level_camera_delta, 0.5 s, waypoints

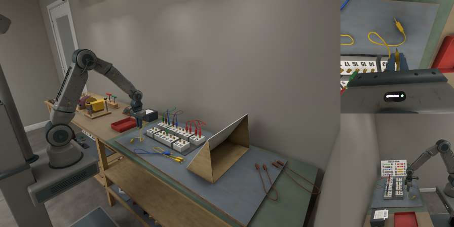R -230 517 1119, 0 100 9, -80 -5 60, 12. Base. Camera 629, -1 36 93, 100 4 0

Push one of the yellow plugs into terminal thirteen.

R573459526535513464488 B500500500
